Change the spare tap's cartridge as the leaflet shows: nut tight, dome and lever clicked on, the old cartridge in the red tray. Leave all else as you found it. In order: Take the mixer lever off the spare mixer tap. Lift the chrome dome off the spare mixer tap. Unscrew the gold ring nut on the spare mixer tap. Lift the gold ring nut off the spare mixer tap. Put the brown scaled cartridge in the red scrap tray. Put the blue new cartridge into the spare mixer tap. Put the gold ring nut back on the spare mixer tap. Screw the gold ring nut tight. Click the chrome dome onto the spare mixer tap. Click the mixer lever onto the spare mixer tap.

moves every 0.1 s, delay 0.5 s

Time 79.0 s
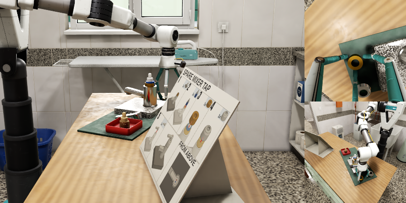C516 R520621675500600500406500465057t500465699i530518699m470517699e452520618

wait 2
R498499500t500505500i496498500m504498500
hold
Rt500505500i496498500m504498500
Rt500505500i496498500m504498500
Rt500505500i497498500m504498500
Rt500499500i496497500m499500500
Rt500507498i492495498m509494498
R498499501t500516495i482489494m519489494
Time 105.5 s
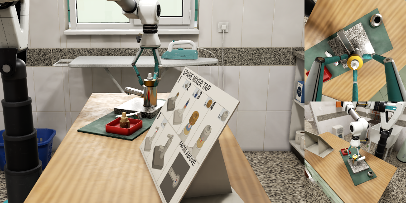C516 R501593640500600500598500521056t500466700i529517699m470517700e452490568

R499499501500429499500e500502499
R499499501500433499500
R499498501500450499500
hold
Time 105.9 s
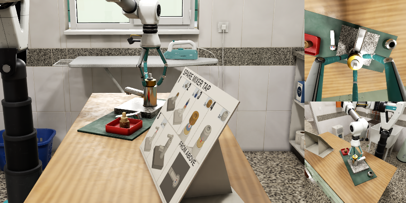C516 R501593640500600500557500582056t500466700i529517699m470517700e452492567

hold
hold
R499499502
hold
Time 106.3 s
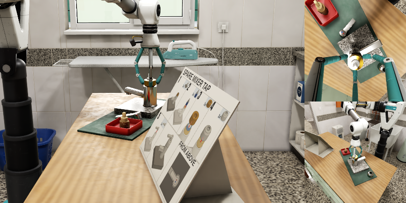C516 R501593640500600500486500599056t500466700i529517699m470517700e452493567

hold
hold
hold
R499500501
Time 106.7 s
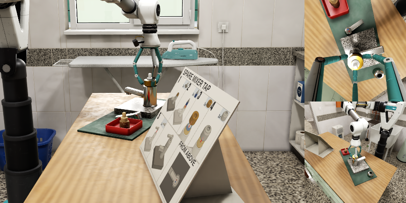C516 R501593640500600500470500595056t500466700i529517699m470517700e452493567

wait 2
Rt500505500i496497500m505498500
hold
Rt500505500i496498500m504498500
Rt500501500i500501500m504497500
Rm504497500
Rt500502500i498499500m501499500
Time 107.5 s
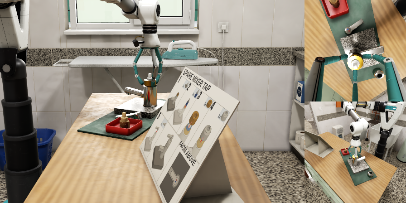C516 R501593640500600500470500595055t500466700i529517699m470517700e452493567

Rt500513497i485491496m513492496
Rt500523493i473484491m526485490
Rt500529490i465479486m535480485
hold
R499498502500511500500
R498498502500532500500
R498498502500553500500e501499502
R498498502500566500500
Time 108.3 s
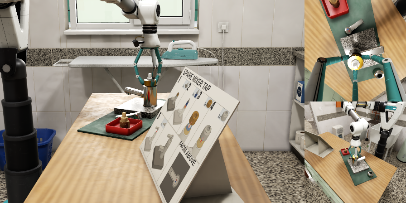C516 R501593640500600500470500595043t500473699i525515699m477514699e452493567

R498498502500571500500e501496503
R499498502500573500500m533479486
R499498502500573500500e500494502
R499498503500574500500
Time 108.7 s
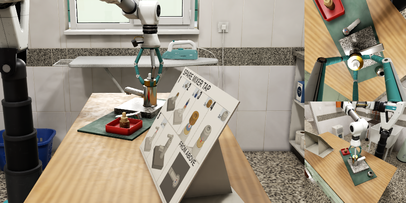C516 R501593640500600500486500599043t500473699i525515699m477514699e452493567

R499498502500574500500
R499498503500574500500e500497501
R499498502500564500500
R500498502500548500500
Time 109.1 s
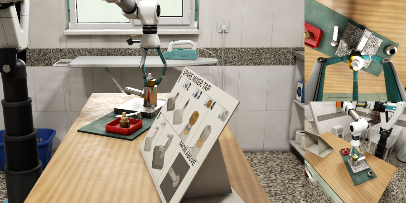C516 R501593640500600500557500582043t500473699i525514699m477514699e452492567

R500498502500531500500
R500498502500521500500e501497503
R500498502500517500500
R500498502500515500500i466481486m533478485
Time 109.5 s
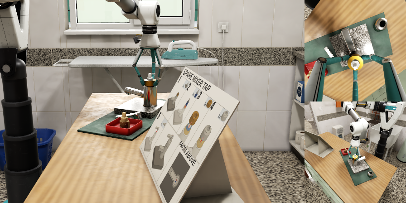C516 R500593640500600500598500517043t500473699i524515699m477514699e452491568

R500498502500515500500
R500498502500514500500
R500498502500515500500
R500498502500515500500
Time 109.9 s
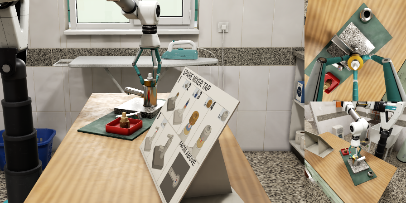C516 R500593640500600500598500481043t500473699i525514699m477514699e452490568

R500498502500515500500
R500498502500515500500i465482486m532476486
R500498502500515499500
R500498502500515499500i464484486m531475486
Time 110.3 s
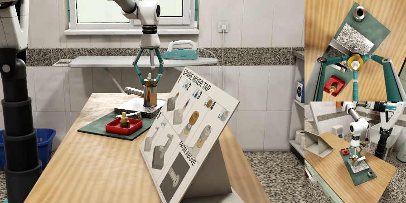C516 R500593640500600500594500466042t500473699i525514699m477514699e452489568

R500498502500515499500
R500498502500515500500
R500498502500512500500t500526492i463485486m530473485e500498501
R500498502500508500500
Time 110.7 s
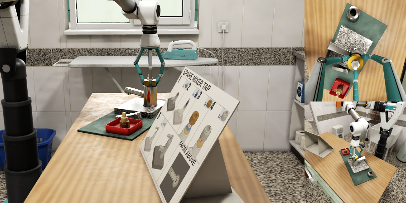C516 R500593640499600500587501451042t500473699i525513699m478515699e452489569

Ri462487486m529471486
hold
hold
Ri462488486m528470485
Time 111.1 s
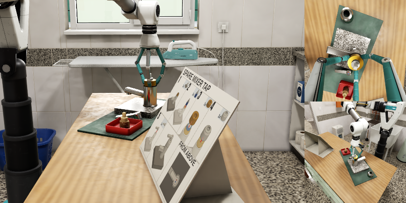C516 R500593640500600500579500438043t500473699i526512699m478516699e452489568

hold
Rt500513496i480494494m515485494
R500498501t500499500i500499500m501501500
Ri501500500m500501500
Rt500499500i501501500m500501500
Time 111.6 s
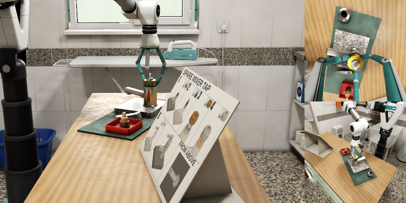C516 R500593640500600500576500435043t500473699i525513699m478516699e452489569

Rt500499500i502501500m499500500
Rt500498500i502502500m499501500
Rt500491500i507505500m492503500
Rt500489500i507506500m490503500
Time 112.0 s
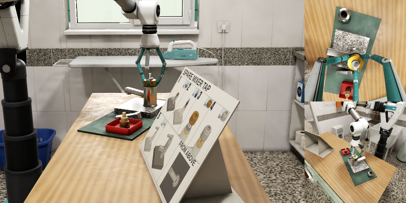C516 R500593640500600500576500435044t500472699i526513699m477516699e452488569

Rt500493501m492502500
hold
R499491501m499500500
R499475501
R499458506500497500500
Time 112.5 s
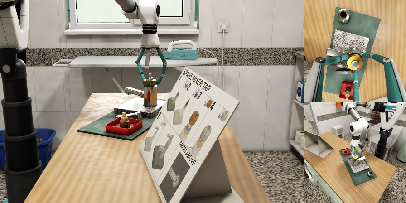C516 R501593640500600500575500434054t500467699i530516699m473519700e452488569

R498446514500492500500e497474505
R496452529500481500500
R495471549499467500500
R493496563499455500500
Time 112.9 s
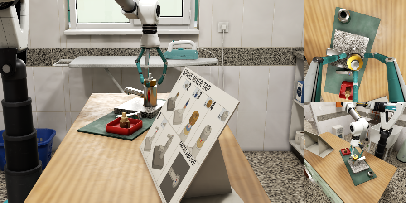C516 R501593640500600500575500434068t500460700i535520699m465521699e452488569

R493518569499448500500e515521555
R493534567500446500500e514530556
R493545562500446500500e511537554
R493550558501446500500e508540552
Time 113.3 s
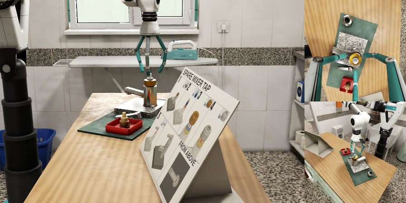C516 R500579643500600501580500440068t500460700i535520699m465521699e451482569

R494552555501448500500
R495550548501454499500
R495546538501463499500
R496539526500474499500
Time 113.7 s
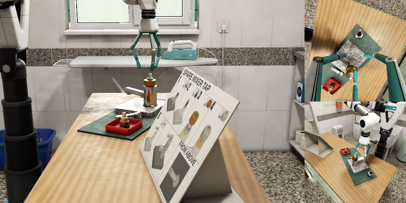C516 R499581662500600500599500486068t500460700i535520699m465520699e455485585

R497530515
R498520507
hold
hold
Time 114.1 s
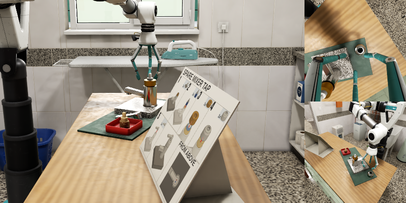C516 R497597680499600500591501541068t500460700i535520699m465520699e457498602

hold
hold
R500509500
R501518499e498510503
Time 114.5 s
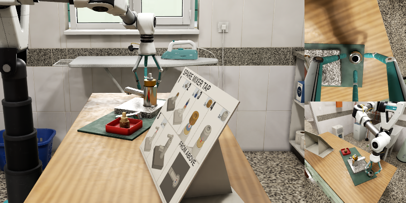C516 R496608686499600500580501560068t500460700i535520699m465520699e456506609

R500525500e498515507
R500525500e497515505
R499521501e497514504
R499516501e498512505
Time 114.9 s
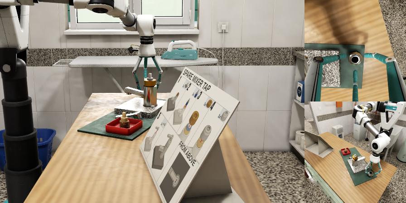C516 R496609686500600500580500560068t500460700i535520699m465520699e456507609

Re498506503
hold
R499501501
hold
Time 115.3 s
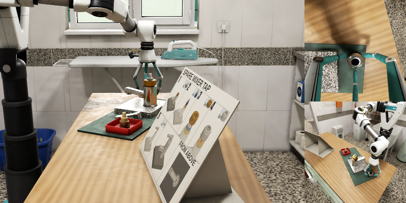C516 R497616686499600500580501560068t500460700i535520699m465520699e455510610

hold
hold
Rt500503500i498499500m502498500
Rt500505500i496498500m504497500
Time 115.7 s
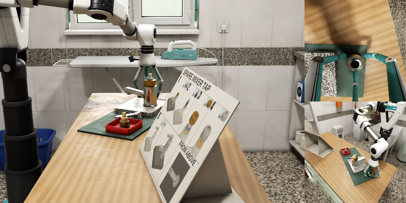C516 R497620686500600500580500560068t500460700i535520699m465520699e455513611

Rt500505500i496498500
Rt500506500i496498500m504498500
Rt500506500i496498500m504498500
Rt500506500i496498500m504498500
Rt500501500i500500501m501500500
Rt500512496i485491496m515491496
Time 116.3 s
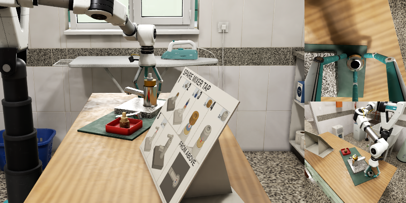C516 R497620686500600500580500560063t500463700i533519699m467519700e455513611

Rt500525492i469482489m531482489
Rt500534488i458475482m542475482
R499497501t500532489
R499484500
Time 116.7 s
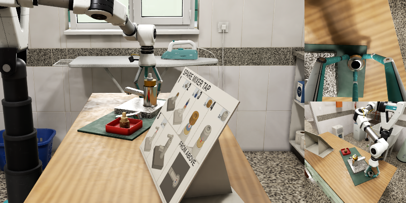C516 R496620686500600500580500560054t500469700i529517700m471517700e455513611

R499468499
R500451493t500530490
R500441485e504463474
R501436473
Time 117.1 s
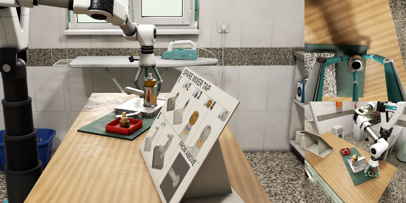C516 R497620686500600500580500560049t500472698i528517699m472517699e455513611

R501436463
R502437456e498458453
R502438452
R502441448
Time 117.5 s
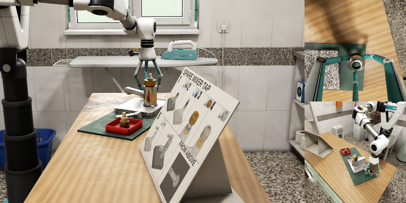C516 R497611685500600500580500560049t500472698i528517699m472517699e456509609

R503447445
R503459439i458476482
R504471437e486485447
R503487442e486491453
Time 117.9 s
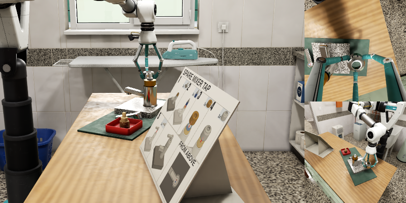C516 R498591674500600500580500560049t500472698i528517699m473517699e457496596

R502499452
R501508470
R500512485
R500510496
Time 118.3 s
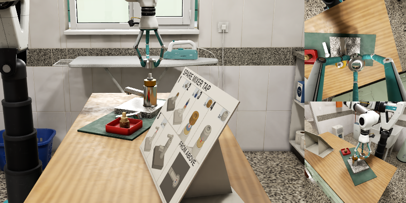C516 R499576656500600500580500560049t500472698i527517699m472517699e454485580

R499506500
hold
hold
Rt500529491i459475482m543476482
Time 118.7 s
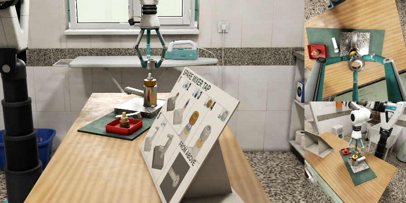C516 R500575641500600500580500560049t500472698i527517699m472517699e450483567

hold
hold
R497507500501500498500
R496516499502500497500
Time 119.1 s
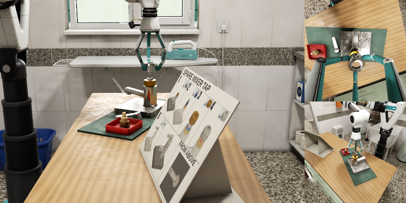C516 R500577640500600500580500560049t500472698i527517699m472517699e450485566

R495526498
R496530499
R498528500e502514500
R499525502
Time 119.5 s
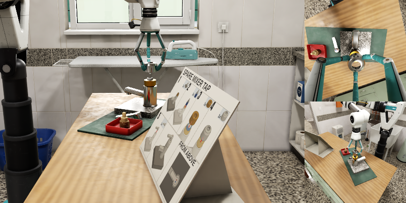C516 R500577640500600500580500560049t500472698i528517699m473517699e450485566

R499520502
R499517501
R499511501
hold
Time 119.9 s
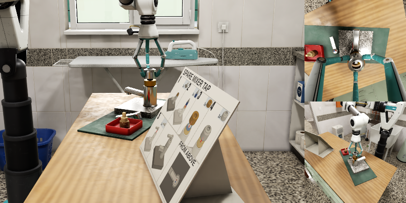C516 R500585640502600502580498560049t500472698i528517699m473517699e450489564

Ri457476481m542474482
hold
hold
R499503501
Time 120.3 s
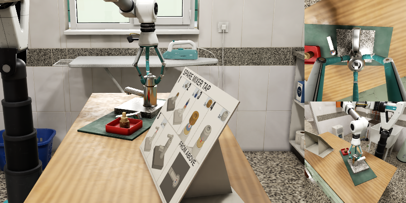C516 R500592640502600502580497560049t500472698i528517699m473517699e451492564

R499506501
R499508501
R499510501i459476482m543476482
R499512501500500500500
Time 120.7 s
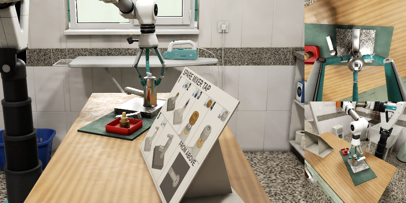C516 R500592640502600502580497560049t500472698i527517699m472517699e451493564

R499514501
Rt500532489i461476484m541476483
hold
R498512500
hold
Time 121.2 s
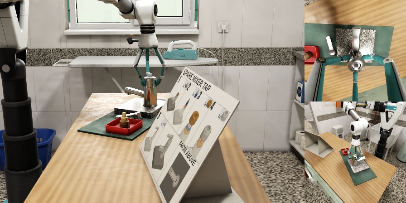C516 R500593640503600502580497560049t500472698i527517698m472516699e451493565

hold
R498507501
R498503501
R498499501
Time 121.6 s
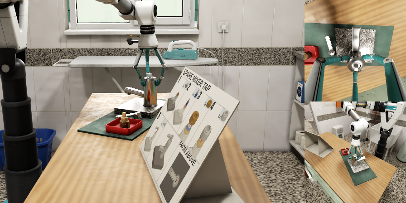C516 R500593640503600502580496560049t500472698i527516698m472516698e451494565

R498497501
R498496501
hold
hold
hold
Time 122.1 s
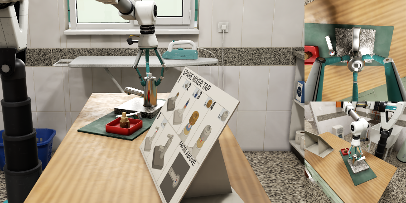C516 R500593640503600502580496560049t500472698i527517698m472516699e451494565

hold
Rt500524493i469481489m532482489
Rt500508498i489493497m511494497
Rt500499500i501500500m499500500
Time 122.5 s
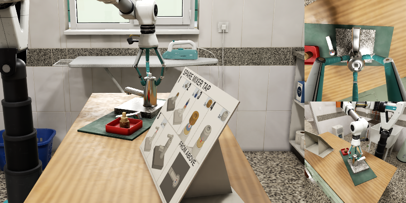C516 R500593640502600502580497560049t500472698i527517699m472516699e451493564

Rt500499500i501500500m499500500
Rt500498500i501501500m499500500
Rt500498500i501501500m499501500
Rt500497500i503501500m498501500
Rm498501500
Rt500497500
Rt500497501
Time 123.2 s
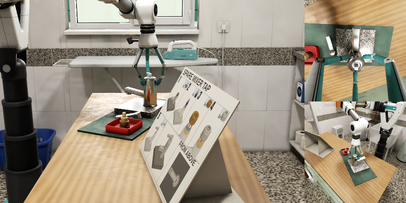C516 R500593640503600502580497560054t500470698i529518699m470518699e451493564

R499497501t500496501i501500500
R499486501t500497501
R498471500e497483497
R496454496500498499500e493475490
R492447489500496498500e488471481
R483458474500491495500e480476464
R476479459499486492500e472486449
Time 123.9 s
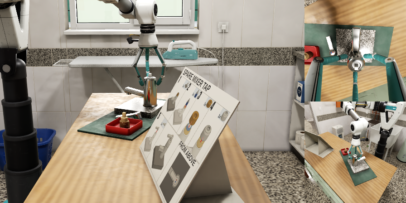C516 R500592640502600502580497560062t500464699i532519699m468519699e451493564

R471504452499482489500
R471524452498480488500
R475541460498479488500
R478553468497479488500
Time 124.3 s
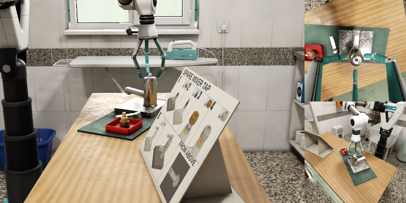C516 R499582639503600502579496561063t500462699i533519699m467519699e449487562

R481558476497480488500e480535469
R483558480497482488500
R486552485497485491500
R490544490498490493500
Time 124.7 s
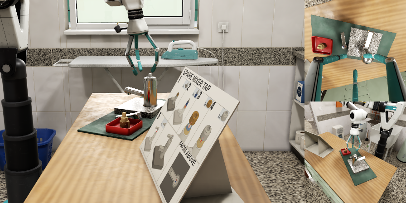C516 R493579625513599503567489573063t500462699i533519699m467519699e440484545

R494533495499494496500
R497524498
hold
hold
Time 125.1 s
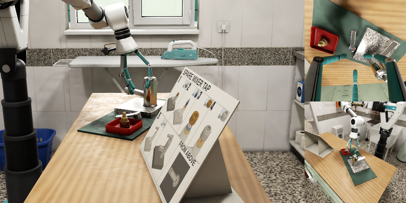C516 R488596616525597504548484586063t500462699i533519699m467519699e434494535

R499501501
hold
hold
hold
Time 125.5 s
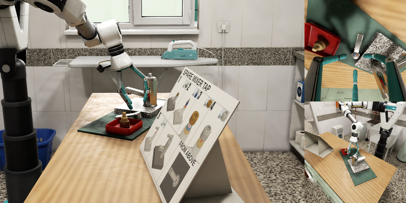C516 R486608613530595505539483591063t500462699i533519699m467519699e432503532

R499504501t500502500i498499500m502499500
R499509502t500508500i493496500m507496500
R499514502t500501500i499499500m501499500
R500515503500501500500t500509499i489493498m512493498
R501515502t500502500i499499500m502499500e503507504
R501513502t500504501i497498501m503498501
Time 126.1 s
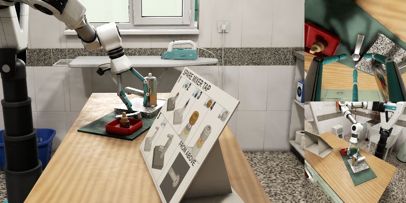C516 R486610613531595505538483591063t500462699i533519699m467519699e432504532

R502511501t500503500i496498500m504498500
R502510500500502500500t500517495i479488493m521488493
R501509499499506501500t500502500i498499500m503498500
R500508497499512502500t500496502i506503502m494504502
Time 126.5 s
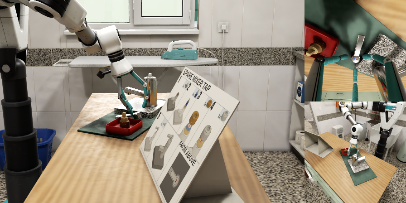C516 R486613613530595505539483591051t500467699i527516699m473516699e432506533

R499508496498516503500t500493503i508504503m492505503
R500505496498517503500t500498500
R499502498499513502500i501500500m499501500
R498501499499508501500i499500500m501499499
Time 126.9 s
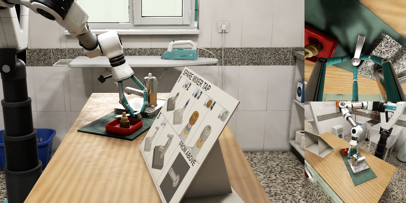C516 R487617613530595505540483590030t500477698i518511697m483510697e433508534

Ri499501500
hold
hold
Ri499501500
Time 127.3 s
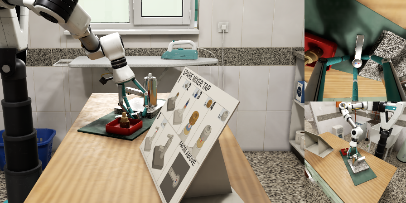C516 R487620611528596499552485584043t500473700i524513700m475514700e435510536

hold
hold
R499500498i498500500m501500500
R498500495t500504499i493497498m507496498
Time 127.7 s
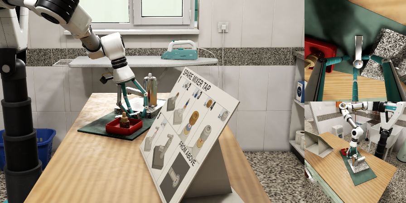C516 R487620611527596497558486580042t500473699i524513699m477513699e436511537

R496500493t500509498i488493497m512493497
R496500492t500509497i487492496m512493496
R496498495t500495502i505503502m495504502
R497498498i507506502m493507502
R500498503i508506502m492508502
R502500507t500496501m497502501
R502500507m500499500
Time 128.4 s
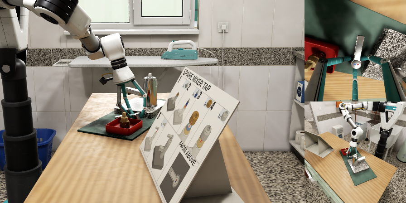C516 R486621609527596497558486580028t500480697i518509698m482509698e435511536

R502500506t500497500i503502501
hold
Rt500501500m501500500
hold
